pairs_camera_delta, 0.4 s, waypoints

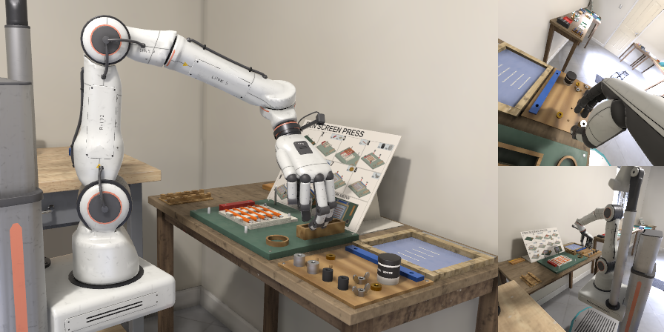R 146 119 1234, 2 96 27, 41 24 -88, 30, tips 21 40 176, 34 92 178, 9 92 178, -14 57 94, -30 56 85. Base. Camera 455, 3 -98 -20

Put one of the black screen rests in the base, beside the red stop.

position x=+24 y=+30 z=-77 rotation rx=-2.8 ry=+25.0 rz=+6.9 grip=-1 thumb thumb_x=+0 thumb_y=+0 thumb_z=+0 index index_x=+0 index_y=+0 index_z=+0 middle middle_x=+0 middle_y=+0 middle_z=+0 ring ring_x=+0 ring_y=+0 ring_z=+0 little little_x=+0 little_y=+0 little_z=+0
